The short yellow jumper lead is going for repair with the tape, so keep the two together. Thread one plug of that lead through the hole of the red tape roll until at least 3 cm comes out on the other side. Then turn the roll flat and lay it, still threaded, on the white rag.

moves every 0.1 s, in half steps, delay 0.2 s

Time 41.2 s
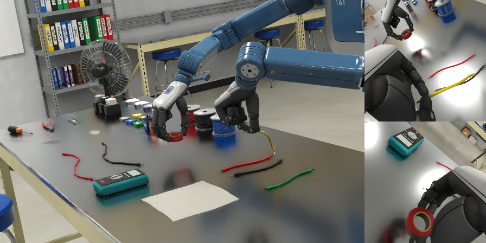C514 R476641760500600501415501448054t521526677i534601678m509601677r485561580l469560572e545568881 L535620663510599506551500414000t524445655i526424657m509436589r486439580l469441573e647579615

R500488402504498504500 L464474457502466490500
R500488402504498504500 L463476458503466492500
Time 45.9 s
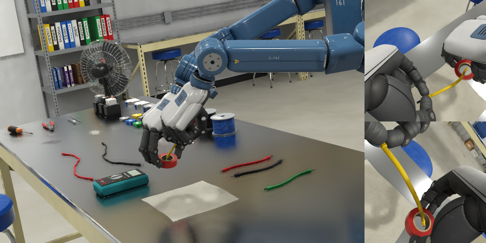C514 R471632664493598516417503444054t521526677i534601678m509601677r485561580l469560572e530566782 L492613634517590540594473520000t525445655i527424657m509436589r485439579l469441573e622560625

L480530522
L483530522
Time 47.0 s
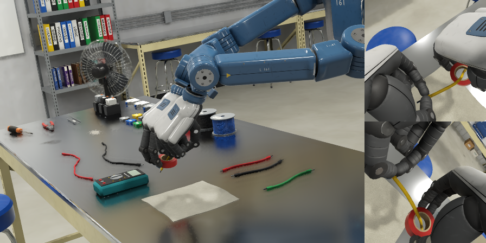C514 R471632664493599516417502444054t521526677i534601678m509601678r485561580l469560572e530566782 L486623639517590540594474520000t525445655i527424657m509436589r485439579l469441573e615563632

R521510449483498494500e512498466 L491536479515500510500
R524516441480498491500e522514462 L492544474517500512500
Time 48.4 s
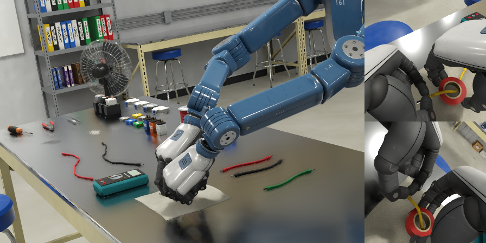C514 R482654645499600501418499443054t521526677i534601678m509601678r485561580l469560572e539574770 L486651628508584553597481517000t525445655i527424657m509436589r485439579l469441573e610571643

L511492509
hold
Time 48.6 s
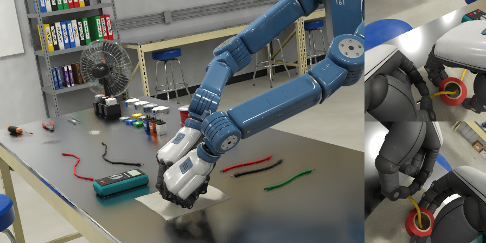C514 R482656644499600501418499443054t520526677i534601678m509601678r485561580l469560572e540574769 L486654628508584553597481517000t525445655i527424657m509436589r485439579l469441573e608570645

Rt502513498 L511494506
hold
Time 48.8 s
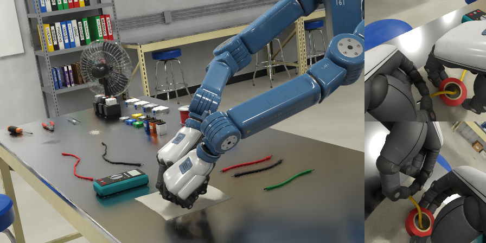C514 R482656644498600500418499443054t520526677i534601678m509601678r485561580l469560572e540574769 L486653628508585553597481517000t525445655i527424657m509436589r485439579l469441573e609570644

hold
hold
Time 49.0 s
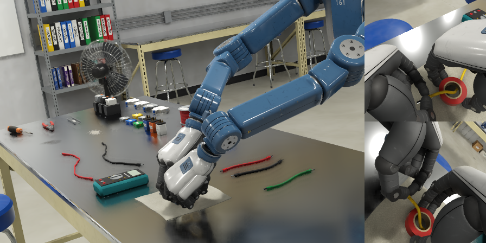C514 R482656644498600500418499443054t520526677i534601678m509601678r485561580l469560572e540575769 L486654628508585553597481517000t525445655i527424657m509436589r485439579l469441573e609571644

hold
Rt501507499i500496499m500497499 Lt501496498i500504497
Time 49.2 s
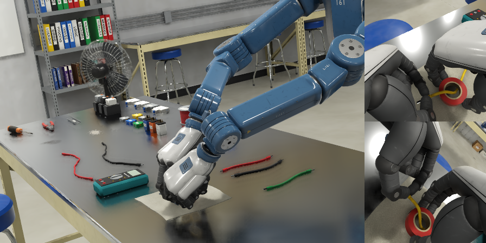C514 R482656644498600500418499443054t521526676i534601678m509601678r485561580l469560572e540575769 L486654628508585553597481517000t525445655i527424657m509436589r485439579l469441573e609570644

R501498504t499500500i500499500m500499500 Lt499500500i500501500
Rt500499500i500501500m500501500 Lt500501500i500499500
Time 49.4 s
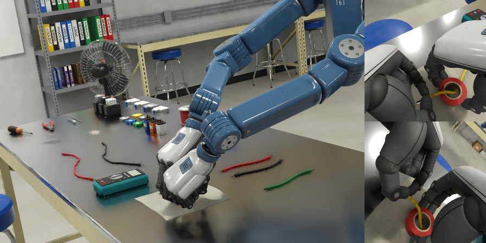C514 R482656644498600500418499443054t521526676i534601678m509601678r485561580l469560572e540575769 L486653628508585553597481517000t525445655i527424657m509436589r485439579l469441573e609570644

R501494504 L510490507
R503478506t501500500i500502500m500502500 L511474506t500501500i500498500
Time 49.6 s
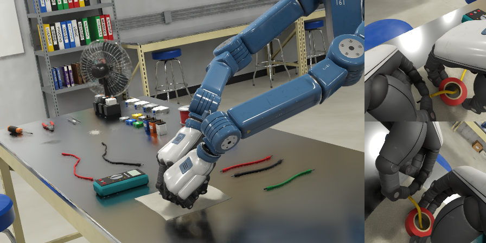C514 R482656645498600500418499443055t521525676i534601678m509601678r485561580l469560572e540575769 L486654628508585553597481517000t525445655i527424657m509436589r485439579l469441573e609570644

R503458511t500499500 L516454502t500502500i500498500m500500501r500500501l500500501
R502440520t500495500i500506500m500506500r500500501l500500501e486488517 L524438493t500505500i499494500m500501507r500501502l500500504
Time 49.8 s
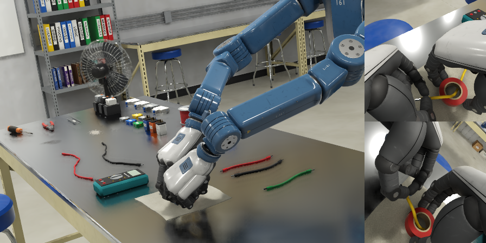C514 R482656645498600500418499443057t521524677i534603678m509602678r485561580l469560572e540574769 L486653628508585553597481517000t525446655i527423657m509436589r485439579l469441573e609570644

R504432533t500492500i499511500m500510500r500500504l500500504 L533430485t500507499i499492499m500501508r500503509l500501505e529492458
R503428552t500492500i500511500m500511500r500499506l501497507 L544428471503500500500t500505499m500500508r500502505l501503508e535484453
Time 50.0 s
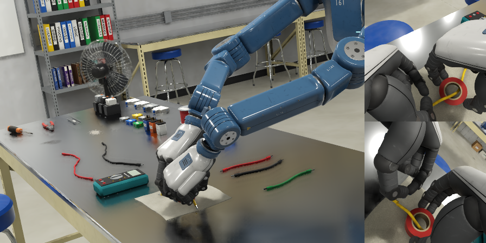C514 R482652645498600500417499444058t521524677i534604678m509603678r485561580l469560572e538573771 L487650628508585552597481517000t525447655i527422657m509436589r485439579l469441573e613572640

R500426566t500497500r500497510l502496508 L553426460i499496500m499500508r500502509
R500434572l501497506 L555432459m499501507r500501507l501501503
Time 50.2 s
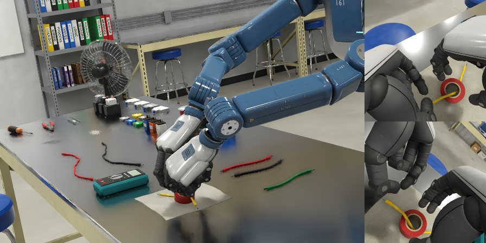C514 R482645648498600500417498444067t521520677i534609678m509608678r485561581l468560574e535572776 L490643626508585552597481517002t525450655i526418657m509437594r486440583l468441576e620574633

R500442566t500502500r500499503l500500502 L550440463m500500503l501500502
R500454552r500500503l500500503 L540452470m500500503l501500502
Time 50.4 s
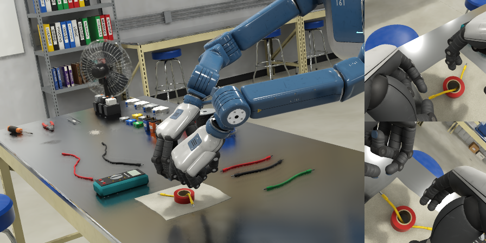C514 R482638655497600500417497444077t521516677i534615678m509614678r485559586l469557579e531570784 L495635622507585552597481517006t525453654i526414656m509437599r486442587l469444581e627573626

R501466538 L529464478r500500501
R502482520l501500502 L517480489r500500501l501500502
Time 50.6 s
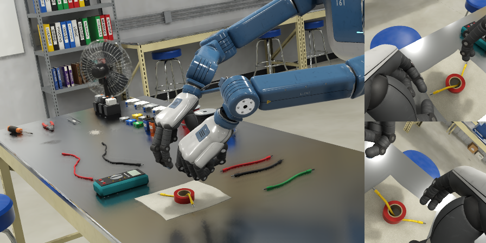C514 R483631662497600499417497444077t521517677i534615678m509615678r486558590l469556582e528568792 L501629618507585552597481518006t525453654i525413657m509438603r486443592l469444581e633572621

R500492508r500499502l501499501 Lm500501502l501501502
hold
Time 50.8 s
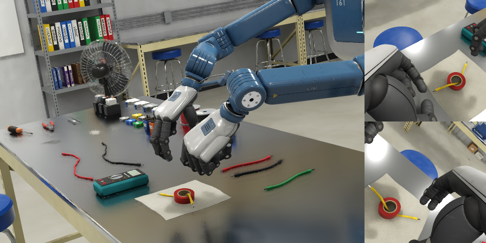C514 R483628666498600500418498444076t521518677i534615678m509615678r486558592l469556583e527567796 L504625615507585552597481517006t525453654i525413657m509437604r486443593l469444583e636571618

hold
hold
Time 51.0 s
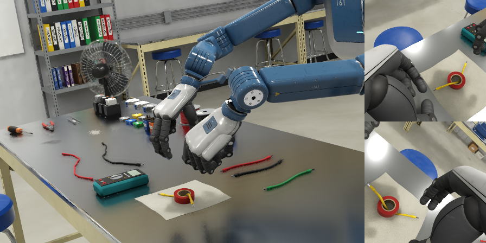C514 R483627667498600500418498443076t521518677i534615678m509615678r486558593l469556584e526566797 L505624615507585553597481517006t525453654i525413657m509438605r486443594l470444584e636571618

hold
hold
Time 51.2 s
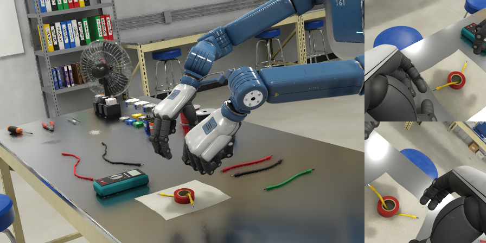C514 R482627667498600500418499443076t521518677i534615678m509615678r486557594l470555584e526566797 L505625615508585553597481517006t525453654i525413657m509438606r486443594l470445585e636571618

hold
hold
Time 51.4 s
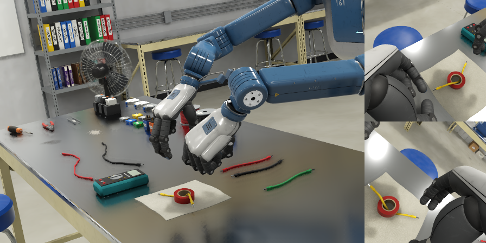C514 R483627667498600500418499443076t521518677i534615678m509615678r486557594l470555585e526566797 L505624615508585553597481517006t525453654i525413657m509439606r486443594l470445585e636571618

hold
hold
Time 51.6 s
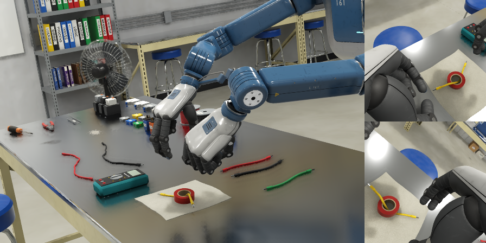C514 R483627667498600500418499443076t521518677i534615678m509615678r486557594l470555585e526566797 L505624615508585553597481517006t525453654i525413657m509439606r486443594l470445585e636571618

hold
hold
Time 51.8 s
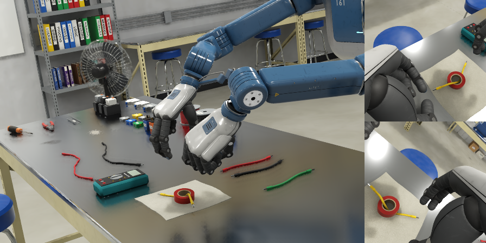C514 R483627667498600501418499443076t521518677i534615678m509615678r486557594l470555585e526566797 L505624615508585553597481517006t525453654i525413657m509439606r486443594l470445585e636571618

done
